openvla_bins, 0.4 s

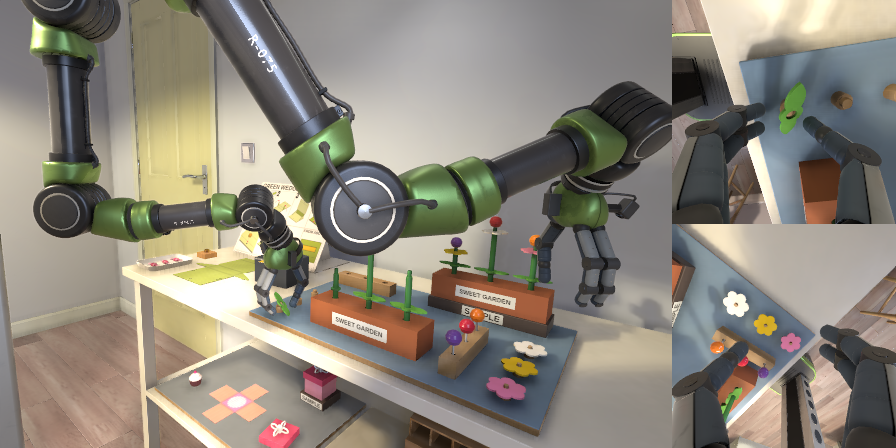R 340 88 558, -3 99 16, 9 16 -98, 79, tips 0 -49 146, 12 47 147, -12 47 147. L -122 180 851, -7 97 21, 79 -8 61, 41, tips 0 30 145, 12 -29 146, -12 -29 146. Camera 1114, 3 -99 -16

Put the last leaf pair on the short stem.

128 128 128 128 128 128 161 128 128 128 128 128 128 128 128 128 126 130 126 120 126 137 84 128 128 128 128 128 128 128 128 128
